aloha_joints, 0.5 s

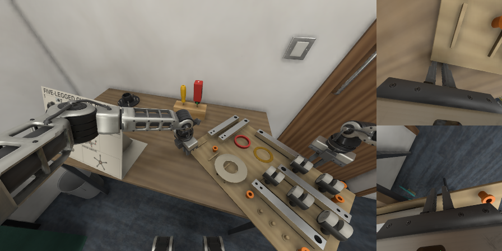R joints 72 73 -104 67 -79 61 44, 386 -546 15, -3 4 -100, -80 -60 0, 14. L joints 74 12 -103 78 -104 68 18, 448 8 13, 3 -4 -100, -80 -60 0, 14. Torso joints 434. Base. Head 0 46. Camera 120 0 528, 69 0 -72, 0 -100 0
[1.284, 0.211, -1.799, 1.365, -1.816, 1.189, 0.309, 0.13, 1.252, 1.272, -1.819, 1.164, -1.387, 1.063, 0.776, 0.13, 0.434, 0.000, 0.000, 0.000, 0.001, 0.803]

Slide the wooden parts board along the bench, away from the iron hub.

[1.278, 0.110, -1.767, 1.142, -1.754, 1.179, 0.069, 0.13, 1.238, 1.329, -1.822, 1.218, -1.376, 1.047, 0.859, 0.13, 0.434, 0.000, 0.000, 0.000, 0.001, 0.803]
